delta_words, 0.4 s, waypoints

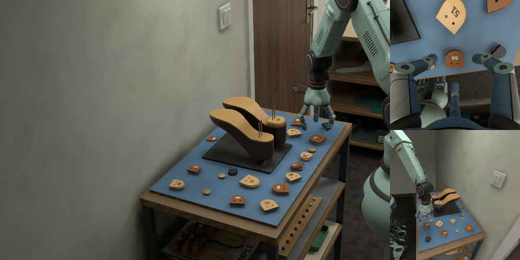R 379 918 1722, 0 100 -1, 95 0 33, 76, tips 0 -46 147, 40 23 147, -39 23 146. Base. Camera 1001, -3 47 88, 100 7 0

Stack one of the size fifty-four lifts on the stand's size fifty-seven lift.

R right 5 down 49 cw 2 open 1t500500500i500500500m500500500 B500500500
